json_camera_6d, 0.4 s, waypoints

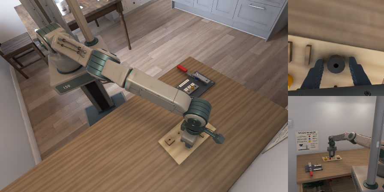R 198 184 645, 15 60 78, -58 69 -42, 46. Camera 675, -16 -60 -79
{"arm": {"position": [0.198, 0.184, 0.645], "rotation": [0.796, 0.393, -0.460, -0.585, 0.694, -0.420], "gripper": 0.046}}

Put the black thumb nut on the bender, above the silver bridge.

{"arm": {"position": [0.198, 0.184, 0.645], "rotation": [0.795, 0.394, -0.462, -0.587, 0.693, -0.419], "gripper": 0.000}}
